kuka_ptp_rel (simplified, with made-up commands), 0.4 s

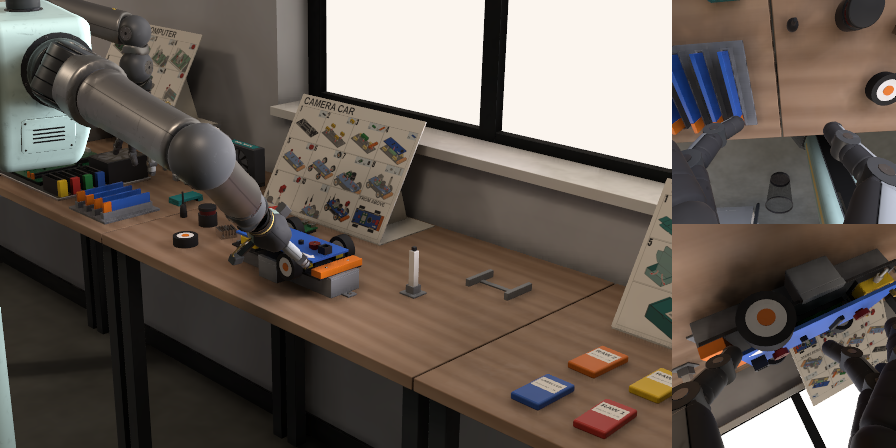R joints 60 75 -102 126 -2 -20 8, 489 -185 877, 60 51 -62, -32 86 40, 77, tips 0 -50 145, 23 92 137, 0 44 147, -23 93 137. L joints 115 75 -124 131 -78 -2 -120, 371 361 931, 0 0 -100, 12 -99 0, 76, tips 0 48 145, 23 -103 129, 0 -46 146, -23 -103 129. Torso joints 753. Base. Camera -363 -1998 1623, 44 83 -33, 88 -47 0

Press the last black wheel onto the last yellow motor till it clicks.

R: PTP_REL {A1 0.32, A2 0.08, A3 0.21, A4 0.29, A5 -0.75, A6 -0.33, A7 0.40}
R: GRIP(73.6)
R: SET_thumb({thumb_x 0.0, thumb_y 3.2, thumb_z -0.3})
R: SET_index({index_x 0.0, index_y 4.6, index_z -3.4})
R: SET_middle({middle_x 0.0, middle_y -2.0, middle_z 0.0})
R: SET_ring({ring_x 0.0, ring_y 4.4, ring_z -3.8})
L: PTP_REL {A1 -0.15, A2 -0.30, A3 0.01, A4 -0.27, A5 0.07, A6 0.37, A7 0.01}
L: GRIP(76.6)
